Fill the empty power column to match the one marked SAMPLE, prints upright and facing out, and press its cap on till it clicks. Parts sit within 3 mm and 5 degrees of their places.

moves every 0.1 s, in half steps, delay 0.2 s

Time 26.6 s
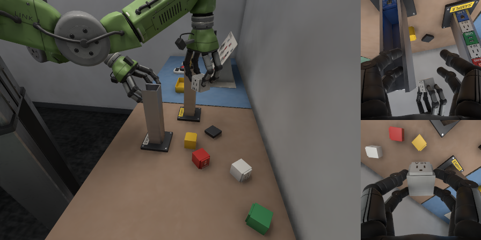C537 R516553381506600502442502582038t518473646i518528646m482527646r482473646e450517345 L473571389572569489531483593064t518540647i518460647m482460647r482540647e362543431

R380478487505572496500
R387490465504566499500
R405498456502548499500
R427502459500528500500
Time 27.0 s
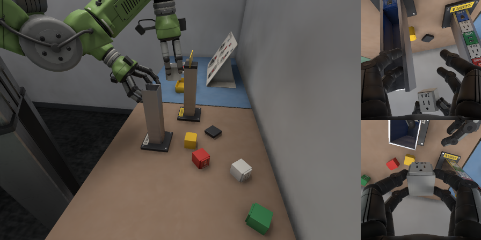C537 R492547384512599500494501600038t518473646i518528646m482527646r482473646e435518339 L473571389572569489531483593064t518540647i518460647m482460647r482540647e361543431

R450506467501514502500
R470508477
R485506488
hold
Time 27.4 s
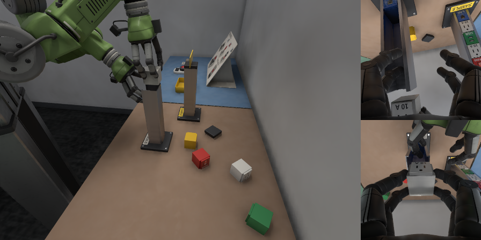C537 R478547376513599500514499599038t518473646i518528646m482527646r482473646e423519327 L473571388572569489531483593064t518540647i518460647m482460647r482540647e362543431

hold
R500500500498500501500
hold
hold
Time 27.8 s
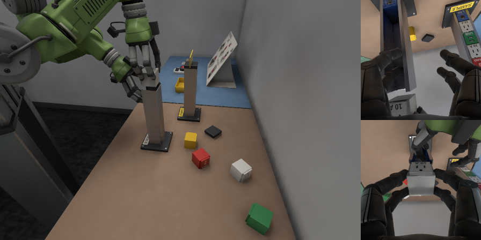C537 R477547375512599499514499599038t518473646i518528646m482527646r482473646e422519326 L473571389572569489531483593064t518540647i518460647m482460647r482540647e362543431

hold
R498504501
R498508501
R498510501
R498510501
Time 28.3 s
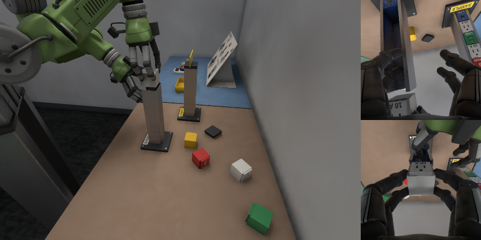C537 R477548375512599498514500599038t518473646i518528646m482527646r482473646e422519326 L473571388572569489531483593064t518540647i518460647m482460647r482540647e362543431

R498510501
R498510501
R499512498
R499510498
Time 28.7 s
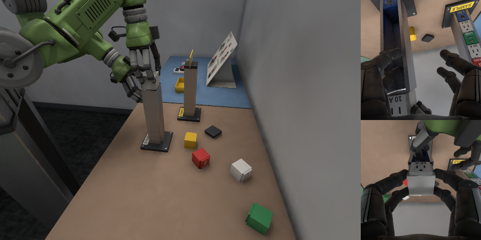C537 R477551375512599498514500599038t518473646i518528646m482527646r482473646e422521326 L473571389572569489531483593064t518540647i518460647m482460647r482540647e362543431

R500510500
R498510501
R498510501
hold
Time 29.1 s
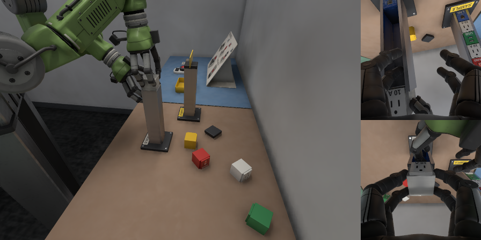C537 R477553375512599498514500599038t518473646i518528646m482527646r482473646e422523326 L473571389572569489531483593064t518540647i518460647m482460647r482540647e362543431

hold
R499500498
hold
Rt500519493i500470489m500471489r500529489
R498500501t500508498i500487497m500487497r500513497
R498502501t500499500i500500501m500500501r500500501 L498502501
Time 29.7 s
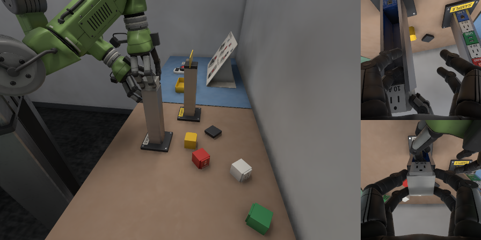C537 R477554375512599498514500599039t518473646i518528646m482528646r482473646e422524325 L473571389572569489531483593064t518540647i518460647m482460647r482540647e362543431

R500502500t500499500i500501500m500501500r500499500
Rt500499500i500501500m500501500r500499500 L499502498
R500502500t500498500i500501499m500501499r500499499 L499502498
Rt500496500i500504500m500504500r500496500 L500504500
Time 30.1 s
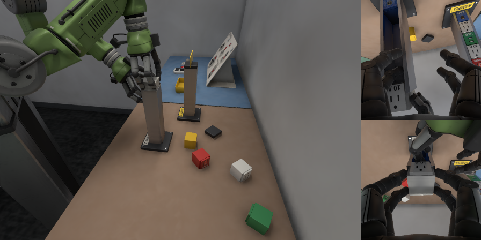C537 R477555375512599498514500599043t518471646i518530647m482530647r482471647e422525325 L473571389572569489531483593064t518540647i518460647m482460647r482540647e361543431

R498490501t500490500i500510500m500510500r500489500 L498514501
R498476501i500509500r500491500 L500528500
R505472502m500506500 L498548501m500501500
R514478508i500502500 L498562501
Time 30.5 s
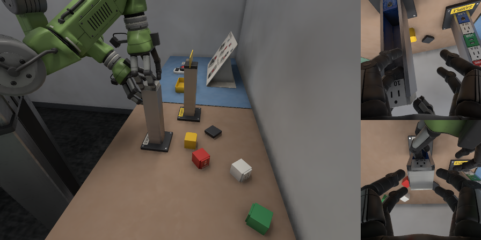C537 R477553375512599498514500599057t518464646i518536647m482536646r482464647e422524325 L473573389572569489531483593064t518540647i518460647m482460647r482540647e361543431

R537488520 L500572500
R563498532e541492549 L500572500
R590506535e555488556 L498566501
R609512530e566492557 L500556500m500501499
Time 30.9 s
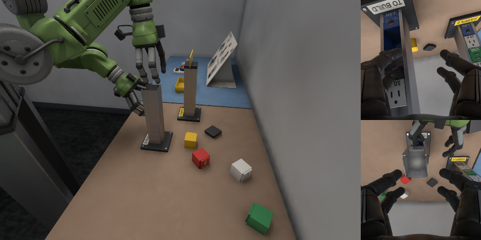C537 R483550378512599498514500599063t518460646i518540646m482540646r482460646e425521329 L473587388572569489531482593064t518540647i518460647m482460647r482540647e360543432

R618520508e566500550 L498548501e502504499
R617526482e562508535 L497542499e500500500
R603532451503502497500 L491534499
R588538427 L483528500m500499500
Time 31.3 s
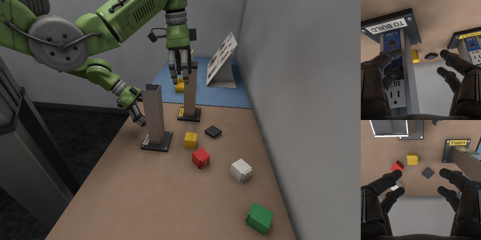C537 R506553382511599498514501599063t518460646i518540646m482540646r482460646e438519341 L473599389572569489531483593064t518540647i518460647m482461646r482540647e361544431

R570542408501508497500 L473516501
R556542398499516498500 L467506504
R545544392499520496500 L470500505m500500501
R540546389499520496500 L474498503m500500501
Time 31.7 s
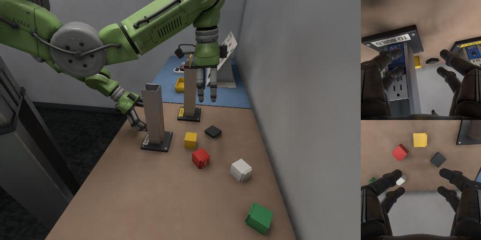C537 R524562366510599498518500598063t518460646i518540646m482540646r482460646e448522343 L469604389572569489531482593064t518540647i518460647m482460646r482540647e360543433

R536548389499522498500 L482500502
R531550388499522498500
R531552388499522498500
R531554388497522499500
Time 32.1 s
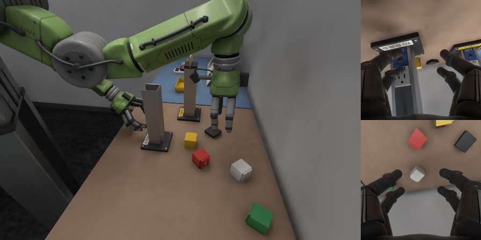C537 R533572343510599497533499594063t518460646i518540646m482540646r482460646e451526339 L464604390572569489531483593064t518540647i518460647m482460647r482540647e356542436

R530556391497522499500
R531558395497522497500
R536560401499520496500
R540564411499520498500
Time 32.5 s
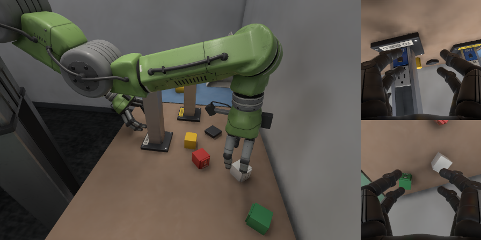C537 R540584319509599495548500588063t518460646i518540646m482540646r482460646e457529334 L465604390572569489531483593064t518540647i518460647m482460647r482540647e356542436

R539560426497516499500
R536552446497510497500
R526538467 L498498501
R515526482499502496500
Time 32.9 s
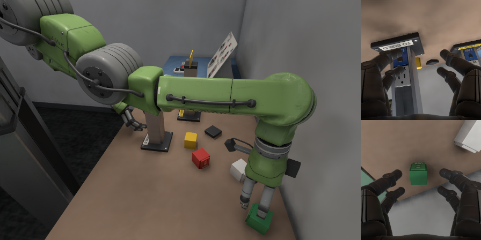C537 R549597301508599494558500581063t518460646i518540646m482540646r482460646e468529327 L465604390572569489531483593064t518540647i518460647m482460647r482540647e356542436

R506512493
hold
hold
hold
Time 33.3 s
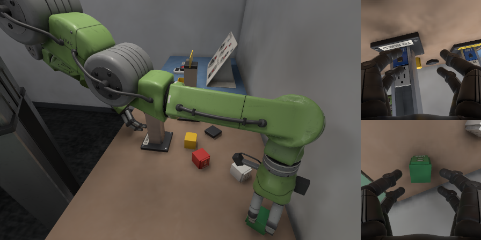C537 R552602298510599493560500580063t518460646i518540646m482540646r482460646e473529324 L465604390572569489531483593064t518540647i518460647m482460647r482540647e356542436

R498508501
R497516499
R496520500500498500500
R496518501
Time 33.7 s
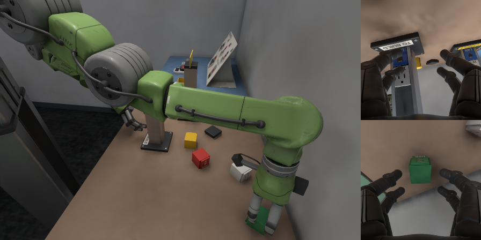C537 R552604298510599493559500580063t518460646i518540646m482540646r482460646e473529325 L465604390572569489531483593064t518540647i518460647m482460647r482540647e356542436

R496518501
R498518501
R498518501
R498516501
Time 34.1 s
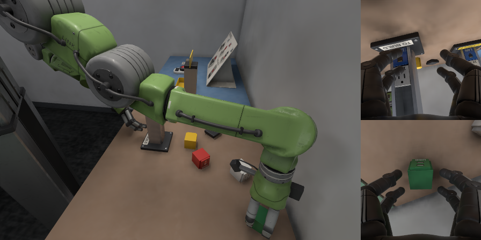C537 R552608298510599493559500581063t518460646i518540646m482540646r482460646e474529324 L465604390572569489531483593064t518540647i518460647m482460647r482540647e356542436

R498508501
hold
hold
hold
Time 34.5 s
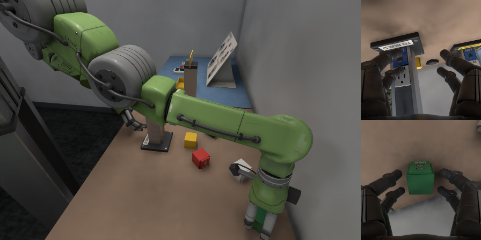C537 R552612298510599493559500581063t518460646i518540646m482540646r482460646e475530324 L465604390572569489531483593064t518540647i518460647m482460647r482540647e356542436

hold
hold
R496496501
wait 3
Rt500505500i500494500m500494500r500506500
R498500501t500511500i500489500m500489500r500511500
Rt500512500i500488500m500488500r500512500
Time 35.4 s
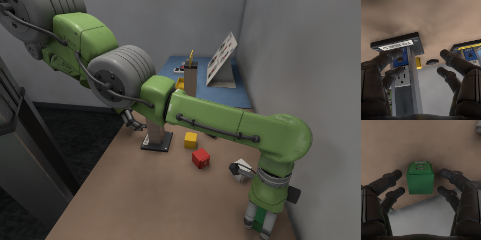C537 R552611298510599493559500581063t518461646i518540646m482540646r482460646e474530324 L465604390572569489531483593064t518540647i518460647m482460647r482540647e356542436

R496500501t500503500i500495500m500495500r500505500
R496500501t500513497i500479495m500480495r500520495
R498502501t500525491i500464485m500464485r500536485
Rt500533486i500455476m500455476r500546476
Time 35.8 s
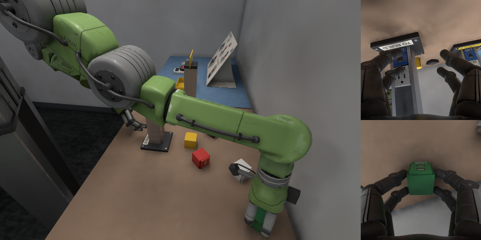C537 R552612298510599493559500581043t518470646i518530647m482529646r482471646e474530324 L465604390572569489531483593064t518540647i518460647m482460647r482540647e356542436

Rt500531487i500457479m500458479r500543478
Rt500529488i500460481m500460481r500541480
Rt500527489i500461482m500461482r500539482
R496496500t500526490i500463483m500463483r500537483 L498498501
R496482501i500463484m500463484 L496486501
R495464504t500525490i500464484m500464484r500537484 L494470500
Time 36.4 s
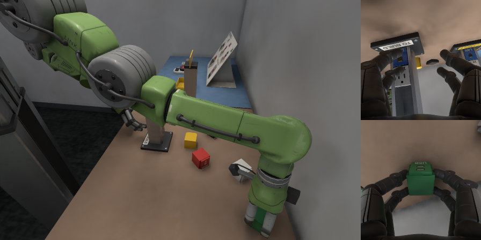C537 R552612298510599493559500581038t518473646i518527646m482527646r482473646e475530324 L465604390572569489531483593064t518540647i518460647m482460647r482540647e356542436

R485438516500498500500 L492446501
R470418534500496500500 L492424501
R457416563500494500500 L496406500
R448422585500490500500 L502400499
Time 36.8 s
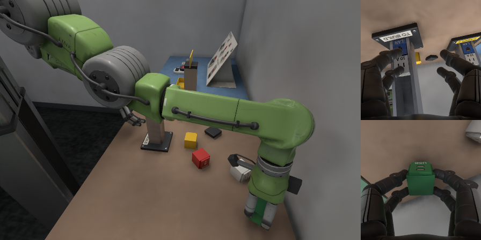C537 R550603300510599493558500582038t518473646i518527646m482527646r482473646e471530325 L464596390572569489531483593064t518540647i518460647m482460647r482540647e355541437

R447432599501488502500e442494534 L506410500e505502496
R451438605501486502500 L508426499
R455442610501484502500 L510450498
R461444613501486502500 L512470498
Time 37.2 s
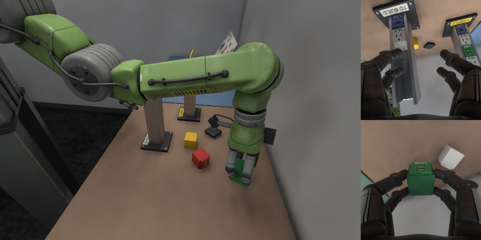C537 R540587319511599494552500586038t518473646i518527646m482527646r482473646e458531333 L464576390572569488531483593064t518540647i518460647m482460647r482540647e354540437

R463444614501486504500 L522486496
R463442614501486504500 L530494495
R465440613501486502500 L528498496
R464440611503486501500 L523500498
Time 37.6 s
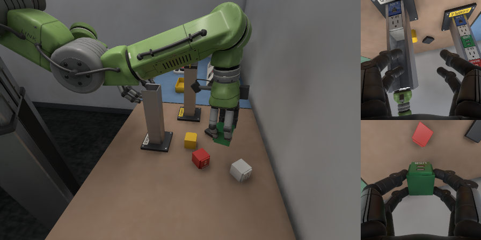C537 R531574343511599494542500591038t518473646i518527646m482527646r482473646e450529338 L469571389572569489531483593064t518540647i518460647m482460647r482540647e357541434

R460438611503484501500 L512500498
R452438607501484502500 L502498499
R440436599501486502500
R427436586501486502500e478460510 Le500502500
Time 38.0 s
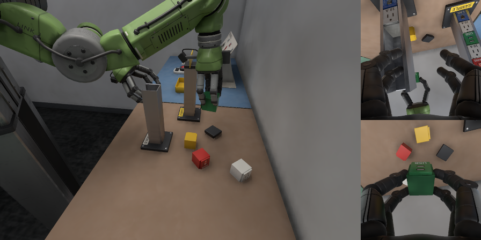C537 R524561367512599496532500595038t518473646i518527646m482527646r482473646e448525342 L473571388572569489531483593064t518540647i518460647m482460647r482540647e361543431

R408442562503486501500e459460492 Le500504500
R389452535501486502500
R382468503501486502500
R381484478501488502500
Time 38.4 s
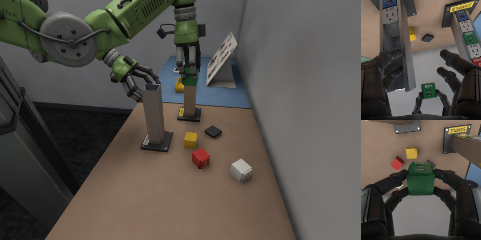C537 R507549383513599497522500598038t518473646i518527646m482527646r482473646e443517344 L473571389572569489531483593064t518540647i518460647m482460647r482540647e361543431

R396496466501492502500e432504438 Le500498500
R419502466
R445508473499498503500
R466510483
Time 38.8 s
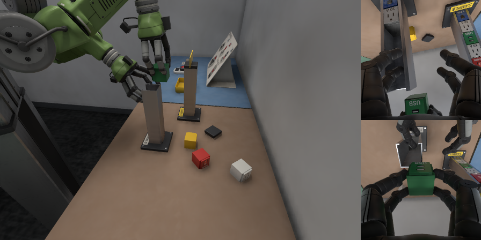C537 R483545379513599499515499599038t518473646i518527646m482527646r482473646e427516332 L473570388572569489531483593064t518540647i518460647m482460647r482540647e361543431

R484506491
R495502498
hold
hold
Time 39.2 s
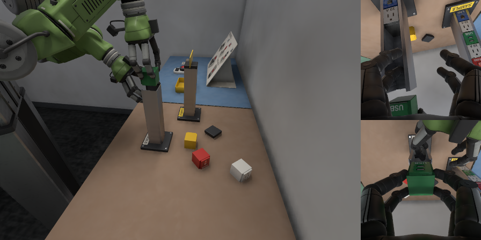C537 R477547375513599499514499599038t518473646i518527646m482527646r482473646e421517325 L473570388572569489531483593064t518540647i518460647m482460647r482540647e361543431

hold
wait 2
R500502500
hold
hold
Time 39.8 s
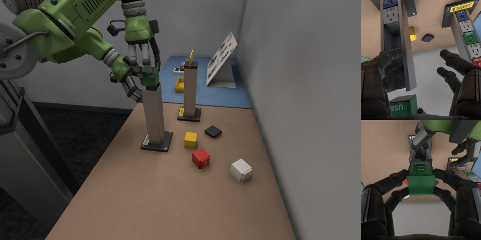C537 R477547375512599499514500599038t518473646i518527646m482527646r482473646e422517325 L473570388572569489531483593064t518540647i518460647m482460647r482540647e361543431

hold
R499502498
R497506499
R498510501
R498510501
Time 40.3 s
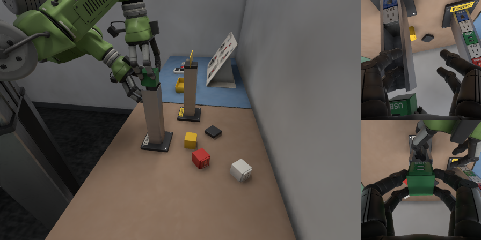C537 R477547375512599499514500599038t518473646i518527646m482527646r482473646e421517325 L473570389572569489531483593064t518540647i518460647m482460647r482540647e361543431

R497510499
R497510499
R500510500
R500510500
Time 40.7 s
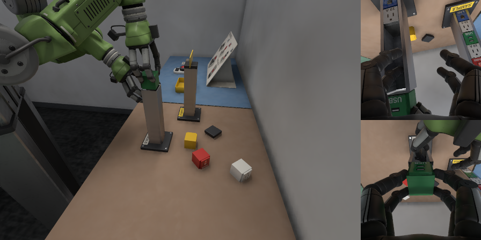C537 R477550375512599499514500599038t518473646i518527646m482527646r482473646e421519325 L473570389572569489531483593064t518540647i518460647m482460647r482540647e361543431

R500510500
R498510501
R498510501
R499510498
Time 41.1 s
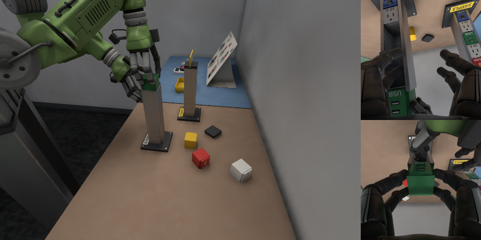C537 R477552375512599499514500599038t518473646i518527646m482527646r482473646e421521325 L473570389572569489531483593064t518540647i518460647m482460647r482540647e361543431

hold
hold
R498500501t500523492i500467487m500467487r500534486 L500500500
Rt500511497i500484496m500484496r500516496 L500502500
R500502500t500499500i500500501m500500501r500500501
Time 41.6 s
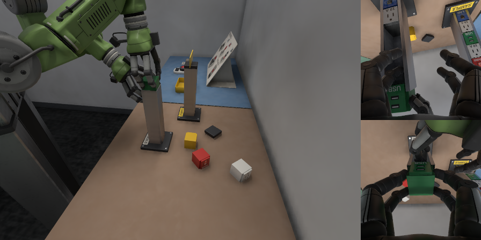C537 R477554375512599499514500599038t518473645i518527646m482527646r482473646e421522325 L473570389572569489531483593064t518540647i518460647m482460647r482540647e361543431

R500502500i500501500m500501500r500499500 L497502499
Rt500499500i500501500m500501500r500499500 L497502499
Rt500499500i500501499m500501499r500499499 L500506500
R498488501t500497499i500503499m500503499r500497499 L500516500
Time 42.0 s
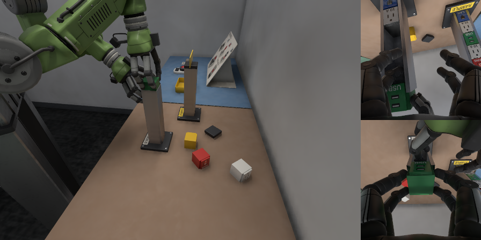C537 R477554375512599499514500599043t518471646i518530647m482530647r482470647e421523325 L473571388572569489531483593064t518540647i518460647m482460647r482540647e361543431

R500476500t500489500i500511500m500510500r500490500 L500528500
R506472504t500491501i500509501 L498544501
R515478512500498500500 L498558501
R538490527498490501500i500502500 L500554500
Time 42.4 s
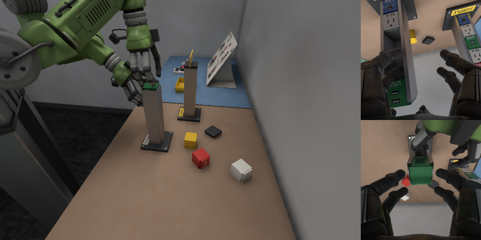C537 R477551375512599499514500599057t518463646i518536646m482536646r482464646e421521325 L473576388572569489531483593064t518540647i518460647m482460647r482540647e361543431

R563502537499478503500 L500546500m500500499
R589514540498456505500 L498540501
R605526531498436505500 L494538502
R612536508500422504500 L488530502
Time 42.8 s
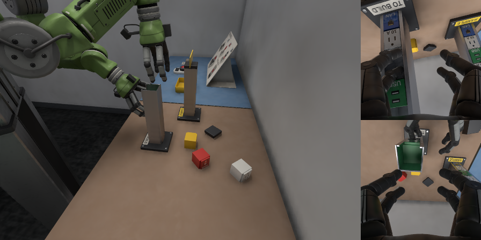C537 R487550381510599499502501600063t518460647i518540647m482540646r482460646e428519332 L473587388572569489531482593064t518540647i518460647m482460646r482540647e360543432

R611546483500418504500 L481522501
R599550457501418502500 L473512501
R587554436503416501500 L469502503
R577558420504416500500e533502492 L471498502m500500501
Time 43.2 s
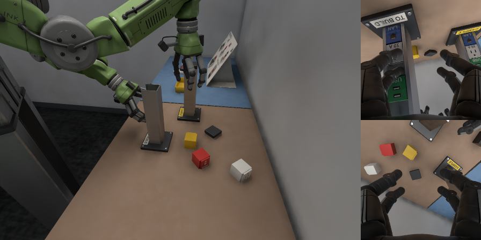C537 R511559382504600501448501585063t518460647i518540647m482540646r482460646e443519343 L470593389572569489531483593064t518540647i518460647m482460646r482540647e359543433

R568560413504416499500e534500488 L475498503
R561562411504416499500e538502486 L485500501
R559564410504418499500e543504484
R559566410506418498500e549502482
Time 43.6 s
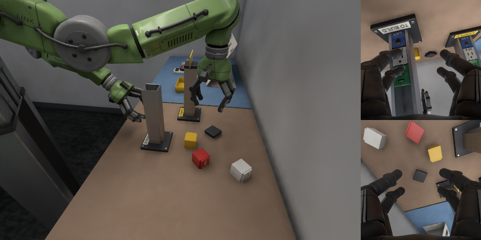C537 R528573363499600506405497531063t518460647i518540647m482540646r482460646e454519342 L464593390572569489531483593064t518540647i518460647m482460647r482540647e355540437

R557570413505418496500e556500479
R556572420507422495500
R553572429507430495500
R546564445505450496500
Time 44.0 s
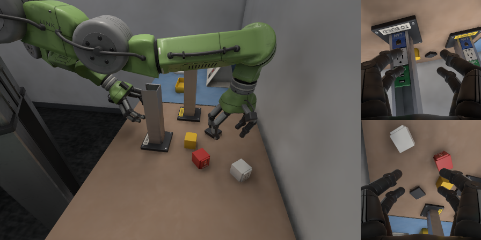C537 R540586346495599509402497479063t518460647i518540647m482540646r482460646e464519339 L465593390572569489531483593064t518540647i518460647m482460647r482540647e355541437

R537554463502472495500 L498498501
R526540478500486496500
R514528491
R503514497
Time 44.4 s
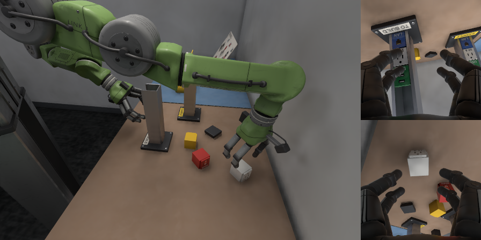C537 R549600336492599511414499449063t518460647i518540647m482540646r482460646e478518334 L465593390572569489531483593064t518540647i518460647m482460647r482540647e355541437

hold
R498498501
hold
hold
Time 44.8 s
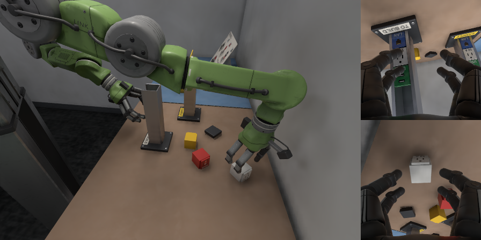C537 R550602335493599510415500448063t518460647i518540647m482540646r482460646e481518334 L465593390572569489531483593064t518540647i518460647m482460647r482540647e354541437

hold
R496508500t500502500i500497500m500497500r500503500
R496520500500498500500t500506499i500491499m500491499r500509499
R496530500t500502500i500497500m500497500r500503500
R498532501t500499500i500502500m500502500r500498500
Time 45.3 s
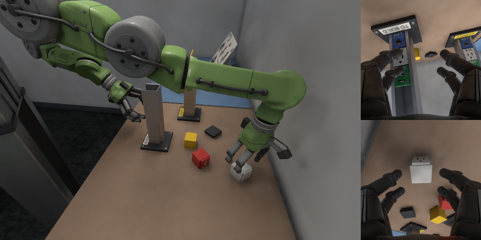C537 R550603335493599510415500448063t518461647i518539647m482539646r482461646e480519334 L465593390572569489531483593064t518540647i518460647m482460647r482540647e354541437

R496528501
R498520501499500498500
hold
hold
